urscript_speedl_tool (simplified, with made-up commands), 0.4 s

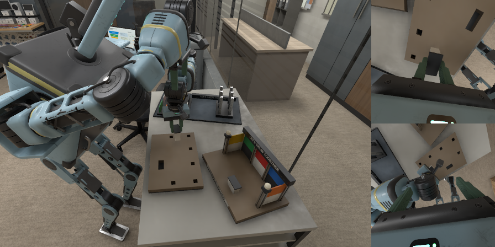R -18 311 632, 0 100 0, -26 0 -97, 110. L -38 582 668, 1 100 1, -97 1 -22, 29. Base. Camera 699, 0 63 77, 100 -1 0

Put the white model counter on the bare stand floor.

right: speedl(in_tool([0.000, 0.000, 0.000, 0.00, 0.00, 0.00]), a=5)
right: rq_move(0)
left: speedl(in_tool([0.176, 0.142, 0.030, 0.00, 0.01, 0.21]), a=5)
left: rq_move(255)
set_base([0.000, 0.000, 0.000])
